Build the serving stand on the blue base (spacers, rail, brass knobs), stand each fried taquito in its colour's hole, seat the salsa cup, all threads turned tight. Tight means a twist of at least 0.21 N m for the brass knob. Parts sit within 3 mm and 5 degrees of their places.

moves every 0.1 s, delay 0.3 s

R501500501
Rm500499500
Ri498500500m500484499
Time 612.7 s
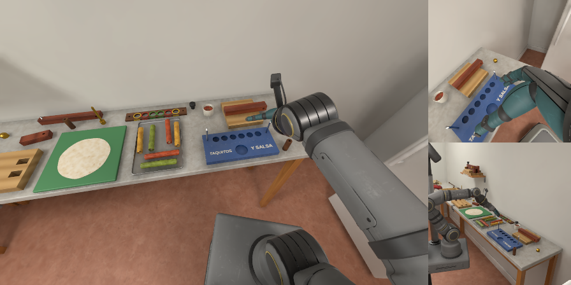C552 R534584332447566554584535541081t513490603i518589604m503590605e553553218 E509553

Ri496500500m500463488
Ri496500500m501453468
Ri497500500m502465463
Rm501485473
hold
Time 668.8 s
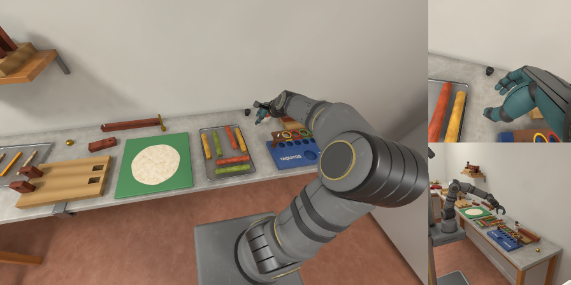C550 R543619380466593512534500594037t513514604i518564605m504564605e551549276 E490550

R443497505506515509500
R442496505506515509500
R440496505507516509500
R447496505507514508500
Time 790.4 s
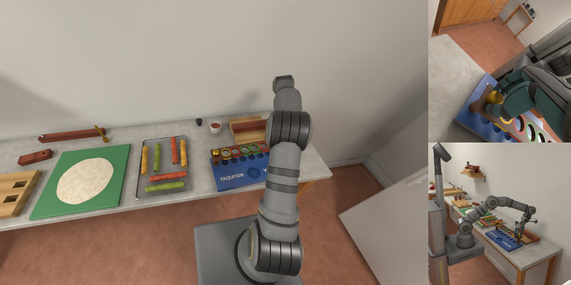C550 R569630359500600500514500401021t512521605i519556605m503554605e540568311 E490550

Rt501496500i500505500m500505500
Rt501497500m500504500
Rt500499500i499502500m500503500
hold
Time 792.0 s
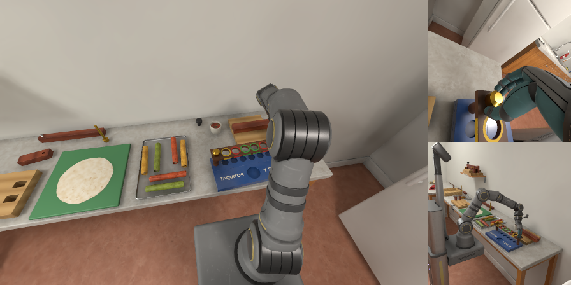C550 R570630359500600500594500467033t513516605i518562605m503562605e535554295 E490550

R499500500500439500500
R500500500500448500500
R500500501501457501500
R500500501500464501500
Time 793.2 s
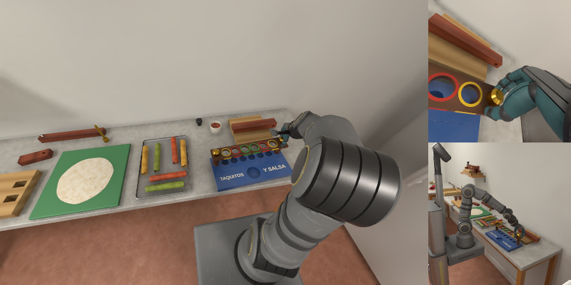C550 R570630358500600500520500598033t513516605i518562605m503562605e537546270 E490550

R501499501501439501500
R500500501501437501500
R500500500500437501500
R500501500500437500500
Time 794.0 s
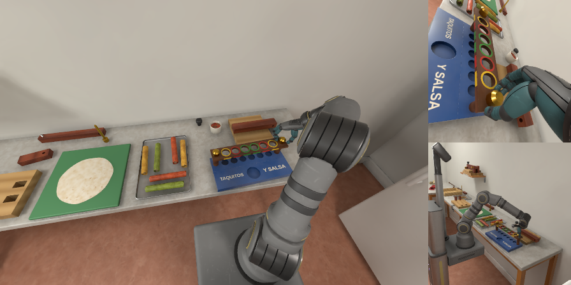C550 R569630359500600500406500535033t513516605i518562605m503562605e550555293 E490550

R500500500499440500500
R499499500499449500500
R499499500500461501500
R500499501500477500500
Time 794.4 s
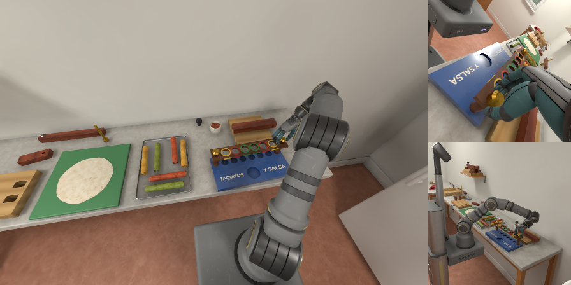C550 R569630359501600500409500459033t513516605i518562605m503562605e554565305 E490550

R500500500500490500500
hold
Rt500504500i500497500m500498500
Rt500506500i500495500m500496500
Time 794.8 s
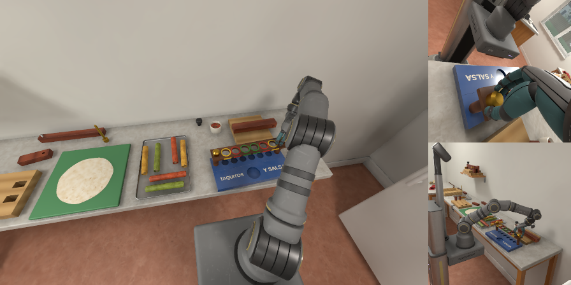C550 R569630359500600500436500423033t513516605i518562605m503562605e553571310 E490550

Ri500495500m500496500
Rt500501500i500495500m500496500
Ri500495500m500496500
Ri500495500m500496501
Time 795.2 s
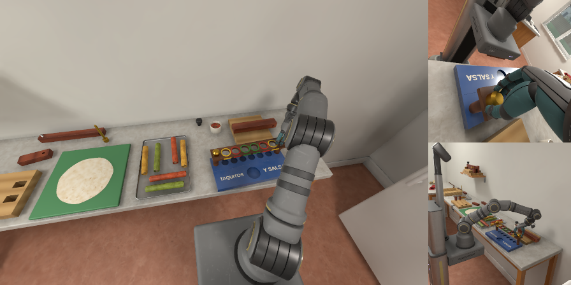C550 R569630359500600500436500423027t513520605i518558605m503559605e553571310 E490550

Ri500500499m500496501
Ri500501500m500495500
Rt500503499i500497499m500499499
Rt501510498i500492498m500497498
Rt501515496i499489497m500495497
hold
R500499501500502500500
R500499501500511500500t502514496i500490497
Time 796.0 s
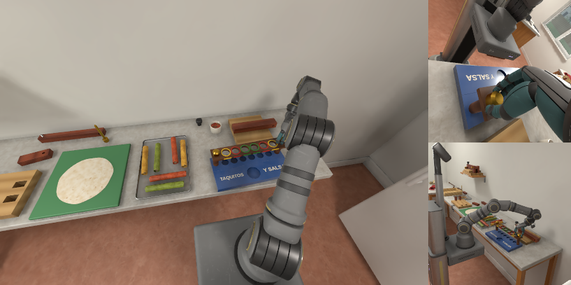C550 R569630359500600500436500423021t512521604i518554605m503554605e553571310 E490550

R500499500500523500500
R500500500500539500500t502515496i500488496m501495498
R500500500500552500500t502517495i499487496m501494498
R500499500500560500500t502518495
R500499500500563500500t503519495i499487496
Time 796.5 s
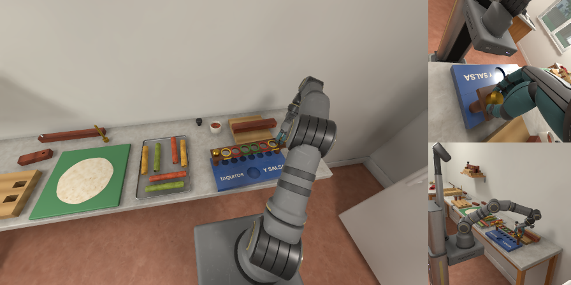C550 R569630359500600500427500431020t512521604i518554605m503553605e554570309 E490550

R500500500500563500500
R500500500500563500500
R500500500500563500500
R500500500500563500500
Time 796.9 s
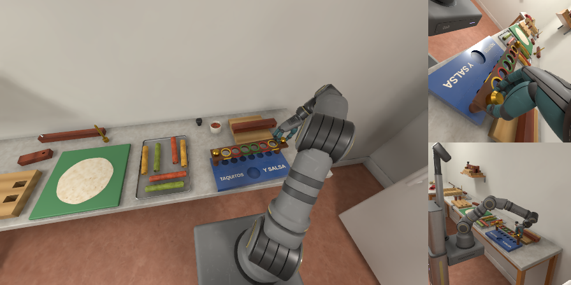C550 R569630359500600500400500493020t511521604i518554605m503553605e554562301 E490550

R500500499500563500500
R500500499500562500500
R500500499500559500500
R500501499499556499500
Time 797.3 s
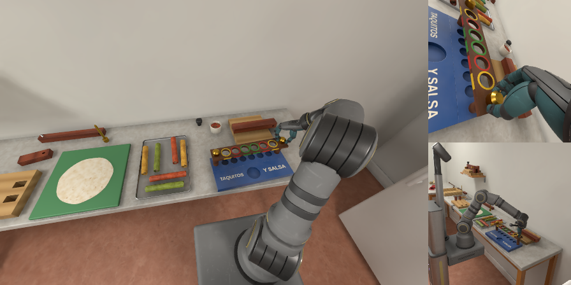C550 R569630359500600499424500565019t511522604i519554605m503554605e548552288 E490550

R500501499499549499500t505518494i498486495m500493497
R500501499500540499500
R499501499500534499500
R499501500500531499500
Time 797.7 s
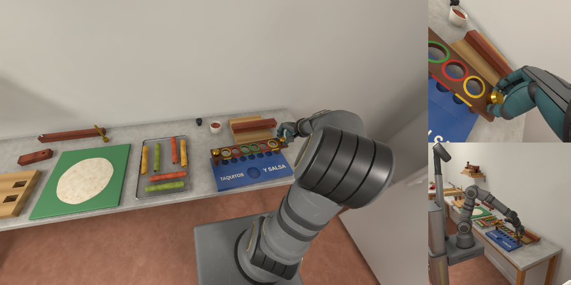C550 R569630359499600499489501599019t511523604i519555606m503554605e540547274 E490550

R499501500500531500500t503516495i499484494
R499501500500532500500
R500500500499534499500
R500500500499536499500
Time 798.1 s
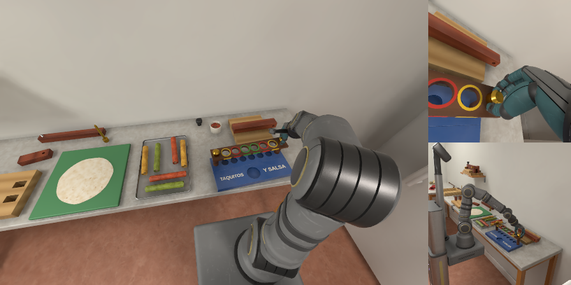C550 R569630359499600500536500593019t513523604i518555606m503554605e537546270 E490550

R500500500499544499500
R500500500499553499500
R500500500499560499500
R500500500499563498500
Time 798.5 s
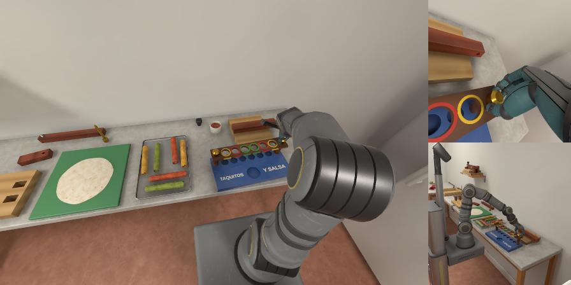C550 R569630359499600500570501571019t513523604i519555605m503554605e536546271 E490550

R500500500499563499500
R500500500499562499500
R500500500499553500500
R500500500499541500500
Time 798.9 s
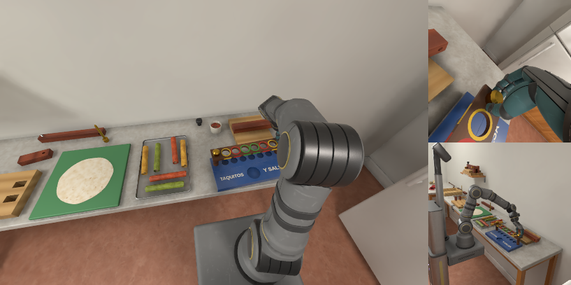C550 R569630359499600501600501509019t514522604i519554605m503553605e535549283 E490550

R500500500500524500500
R500499500500511500500
hold
hold
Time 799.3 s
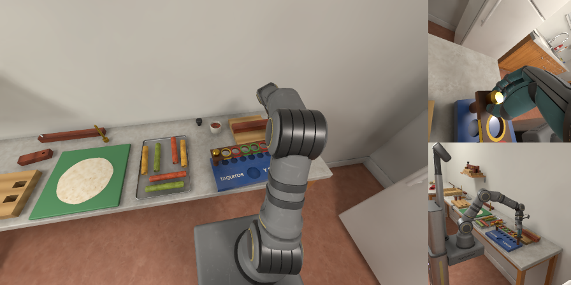C550 R569630359500600500583500445019t512522604i519554605m503553605e536556298 E490550

R499500500
R499500500500501500500t506521494i498484495m501493498
R499500500500505500500t507527490i497480493m501491497
R500500500500510500500t507528489i497479491
R500500500500517500500t508528489m500490496
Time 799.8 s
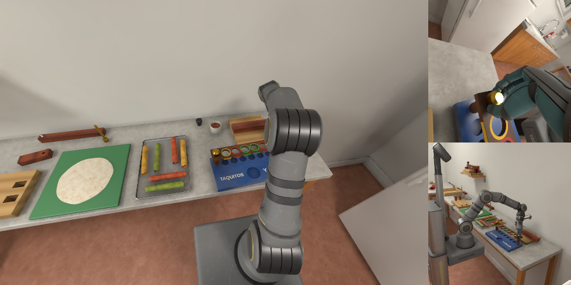C550 R569630359500600500578500437019t511522604i519554605m503553605e536557300 E490550

R499500499500523500500i502479492
R498500499500527500500
R499500500500529500500
R501500501500529500500
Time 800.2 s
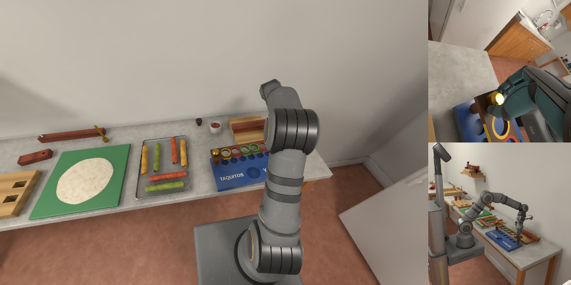C550 R570630359500600500568500427019t510521604i514554605m503553605e536559302 E490550

R502500501500529500500t509528489i494479491m501492497
R502500501500524500500
R501500500500519500500t511523492i493481491m500494497
R501500500500511500500t504509498i496493498m500497499
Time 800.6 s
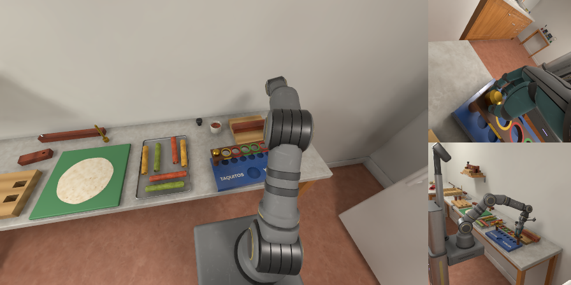C550 R569630359500600500539500408017t508523604i523552605m503552605e538564308 E490550

Rt500499500i501501500m500499500
R499500500500502500500i503501500m501500500
Rt500499500i502502500m500501500
Rt500499500i501502500m500502500
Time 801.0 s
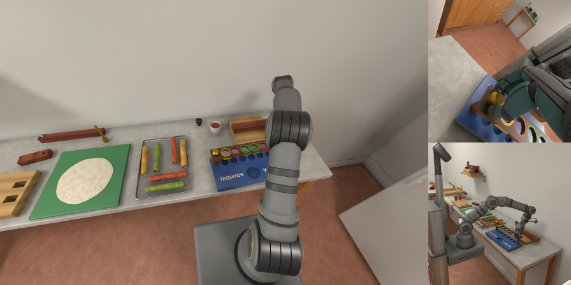C550 R569630359500600500519500402019t508522604i521552606m503553605e540567311 E490550

Rt501496500i501506500m500505500
Rt503494500i499510499m500509499
Rt504496500i497511499m500507499
Rt503499500i495506500m500503500
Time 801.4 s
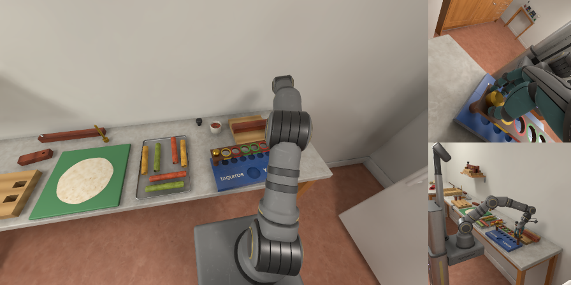C550 R570630359501600500517500402023t507520604i524554606m503555605e540567311 E490550

R500499500t502501500i496500500
hold
Ri499498500
hold
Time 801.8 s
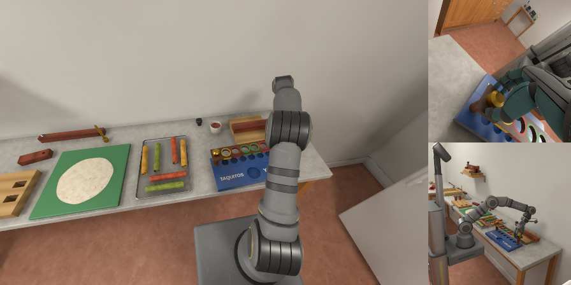C550 R570630359501600500517500402036t511516604i520565605m503562605e540567311 E490550

hold
R500500500500489500500
R500500500500476500500
R499500500500459500500t501500500
R500499500500450500500
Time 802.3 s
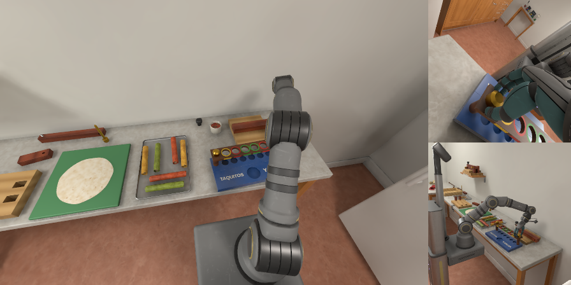C550 R570630359501600500518500402033t512516604i518563605m503562605e540567311 E490550

R500499500500451500500
R499499500500461500500
R500500500500477500500
R500500501500490500500
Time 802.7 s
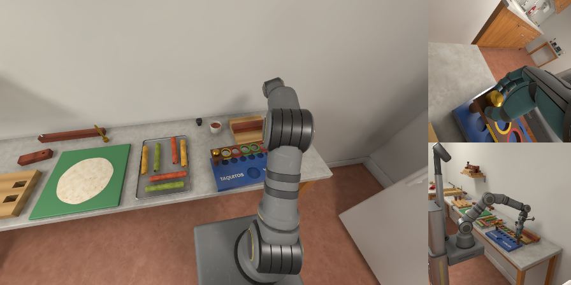C550 R569630359500600500563500422033t513516604i518563605m503562605e537562305 E490550

hold
Rt500502500i499498500m500497500
Rt500504500i499496500m500495500
Ri500496500m500495500
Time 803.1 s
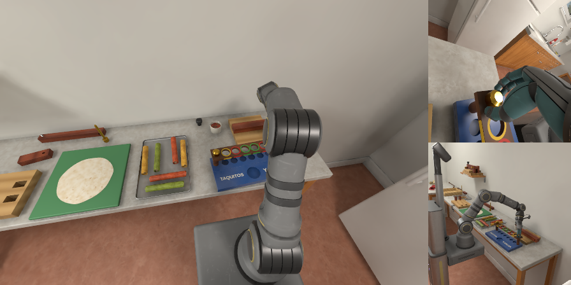C550 R569630359500600500582500443033t513516604i518563605m503562605e535556299 E490550

Rt500504500i500496500m500495500
Ri500496500m500495500
Rt500503500i500496500m500495500
Rt500499500i500501500m500499500
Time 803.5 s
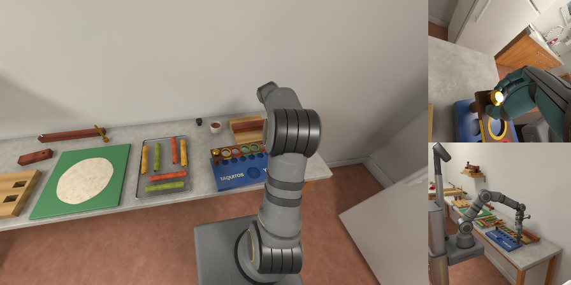C550 R569630359500600500582500443026t513520604i518559605m503557605e535556299 E490550

Rt501508499i500495499m501498499
Rt502518495i499489497m501495498
Rt502525491i499484494m501492496
Ri499484494m500491496
R501500500500504500500t502525491i500483494m500490496
R501499500500510500500
R500499500500517500500
R500500500500522500500t504525490
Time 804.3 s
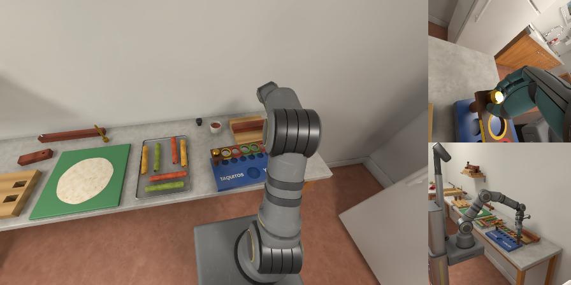C550 R569630359500600500582500443019t513523604i517556605m504554605e535556299 E490550

R500500500500525500500
R500500500500525500500t506526489i498483494
R500500500500521500500t508527489m500489496
R500499499500516500500t510527489
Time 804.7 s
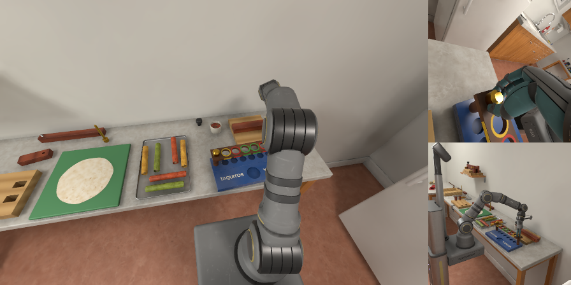C550 R569630359500600500571500429018t510523604i519555605m503553605e535559302 E490550

R500499499500510500500t512527489
hold
Rt514528489m501488495
hold
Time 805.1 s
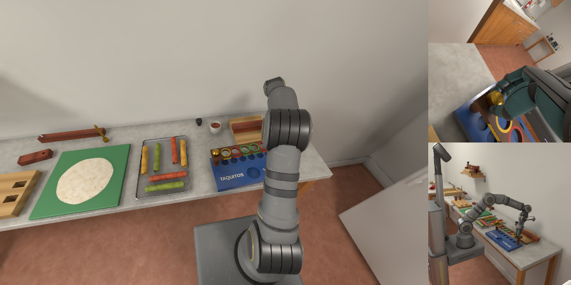C550 R569630359500600500550500413017t506524603i519553605m503554605e536563307 E490550

Rt515528488
R499500500500501500500t516529487i497483493
R499499500500504500500t516530486
R499499499500508500500
R499500499500514501500t517531486
R500500499500518501500
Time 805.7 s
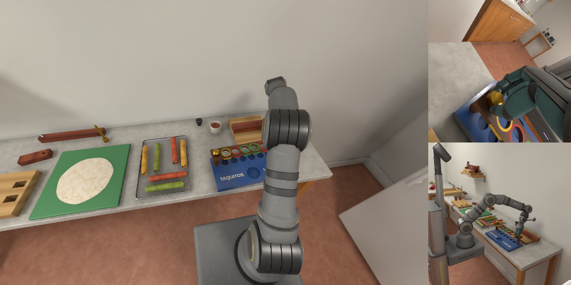C550 R569630359501600500546500411017t506524603i519554605m503554605e537563307 E490550

R500499500500518500500
R500499500500514500500e508506505
R500499500500509500500t517531486
hold
